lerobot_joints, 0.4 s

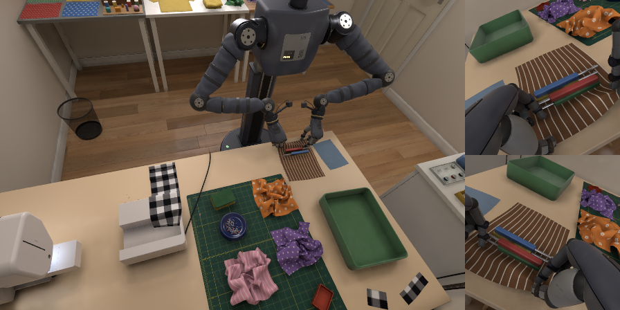R joints 18 43 -71 128 -3 -68 86, 346 -61 782, -1 31 -95, 100 2 0, 0, tips 15 36 125, 17 50 125, 7 44 67, -10 42 59, -22 40 54. L joints 53 45 -111 126 -4 -63 114, 351 72 765, -2 -31 -95, -100 7 0, 17, tips 15 -25 124, 15 -70 125, 7 -43 74, -10 -40 66, -22 -39 59. Torso joints 709. Base. Camera 954 -574 1677, -54 23 -81, 28 96 8
{"right_j1.pos": 17.9, "right_j2.pos": 42.6, "right_j3.pos": -71.0, "right_j4.pos": 128.5, "right_j5.pos": -3.4, "right_j6.pos": -67.9, "right_j7.pos": 86.0, "right_grip.pos": 0, "right_thumb_x.pos": 15.1, "right_thumb_y.pos": 36.4, "right_thumb_z.pos": 125.1, "right_index_x.pos": 16.7, "right_index_y.pos": 50.4, "right_index_z.pos": 125.3, "right_middle_x.pos": 6.7, "right_middle_y.pos": 43.7, "right_middle_z.pos": 66.7, "right_ring_x.pos": -10.2, "right_ring_y.pos": 41.6, "right_ring_z.pos": 59.4, "right_little_x.pos": -21.9, "right_little_y.pos": 40.2, "right_little_z.pos": 53.8, "left_j1.pos": 53.2, "left_j2.pos": 44.6, "left_j3.pos": -111.2, "left_j4.pos": 125.6, "left_j5.pos": -4.3, "left_j6.pos": -62.8, "left_j7.pos": 114.3, "left_grip.pos": 17, "left_thumb_x.pos": 14.9, "left_thumb_y.pos": -24.9, "left_thumb_z.pos": 124.1, "left_index_x.pos": 15.3, "left_index_y.pos": -69.5, "left_index_z.pos": 125.1, "left_middle_x.pos": 6.5, "left_middle_y.pos": -43.4, "left_middle_z.pos": 74.5, "left_ring_x.pos": -10.1, "left_ring_y.pos": -40.4, "left_ring_z.pos": 65.7, "left_little_x.pos": -21.7, "left_little_y.pos": -39.2, "left_little_z.pos": 59.2, "t1.pos": 709.5, "forward.pos": 0.0, "left.pos": 0.0, "turn_left.pos": 0.0}

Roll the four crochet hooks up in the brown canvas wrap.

{"right_j1.pos": 17.8, "right_j2.pos": 42.6, "right_j3.pos": -71.0, "right_j4.pos": 128.6, "right_j5.pos": -3.4, "right_j6.pos": -68.1, "right_j7.pos": 85.9, "right_grip.pos": 0, "right_thumb_x.pos": 15.1, "right_thumb_y.pos": 45.2, "right_thumb_z.pos": 123.0, "right_index_x.pos": 17.7, "right_index_y.pos": 43.5, "right_index_z.pos": 123.1, "right_middle_x.pos": 6.7, "right_middle_y.pos": 43.7, "right_middle_z.pos": 66.8, "right_ring_x.pos": -10.4, "right_ring_y.pos": 41.5, "right_ring_z.pos": 58.7, "right_little_x.pos": -21.3, "right_little_y.pos": 40.6, "right_little_z.pos": 53.4, "left_j1.pos": 52.9, "left_j2.pos": 44.3, "left_j3.pos": -111.2, "left_j4.pos": 125.2, "left_j5.pos": -4.7, "left_j6.pos": -63.0, "left_j7.pos": 114.5, "left_grip.pos": 2, "left_thumb_x.pos": 15.8, "left_thumb_y.pos": -34.4, "left_thumb_z.pos": 122.6, "left_index_x.pos": 16.1, "left_index_y.pos": -61.5, "left_index_z.pos": 123.2, "left_middle_x.pos": 6.6, "left_middle_y.pos": -43.4, "left_middle_z.pos": 69.2, "left_ring_x.pos": -10.1, "left_ring_y.pos": -40.4, "left_ring_z.pos": 61.2, "left_little_x.pos": -20.7, "left_little_y.pos": -39.1, "left_little_z.pos": 56.2, "t1.pos": 709.1, "forward.pos": 0.0, "left.pos": 0.0, "turn_left.pos": 0.0}
